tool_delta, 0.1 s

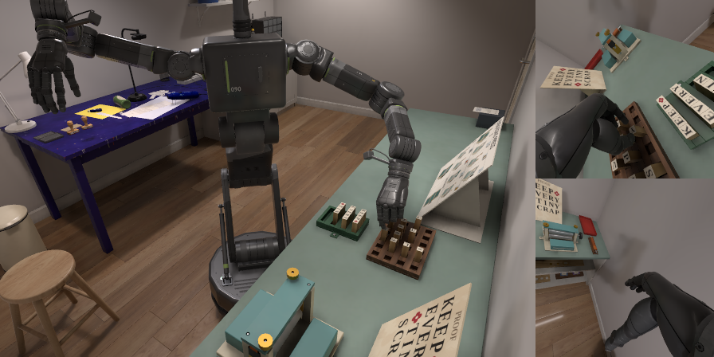R -499 242 798, 0 100 0, 13 0 -99, 96, tips 15 -12 123, 21 106 124, 4 106 125, -13 107 122, -28 104 102. L 331 637 777, 10 99 -8, 58 0 81, 9, tips 15 -30 124, 16 -64 125, 6 -44 74, -10 -40 66, -21 -39 60. Base. Camera 722, -2 52 85, 100 3 0

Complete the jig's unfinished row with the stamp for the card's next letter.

R500500500 L498500502500500498501t500500500i500500500m500501499r500500500l501500499 B500500500
